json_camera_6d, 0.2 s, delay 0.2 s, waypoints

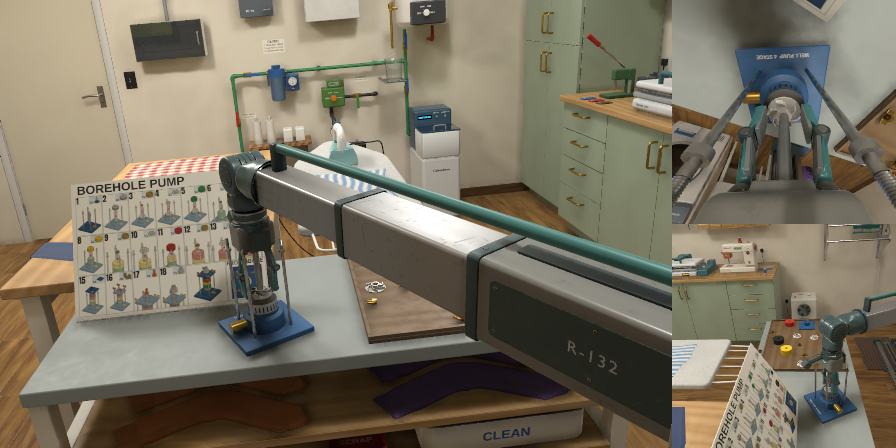R -147 121 1112, 8 93 35, 85 -25 47, 43. Camera 581, -8 -93 -35
{"arm": {"position": [-0.147, 0.121, 1.112], "rotation": [-0.527, -0.257, 0.810, 0.846, -0.247, 0.472], "gripper": 0.043}}

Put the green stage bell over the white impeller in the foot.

{"arm": {"position": [-0.147, 0.114, 1.110], "rotation": [-0.527, -0.256, 0.811, 0.846, -0.247, 0.472], "gripper": 0.071}}
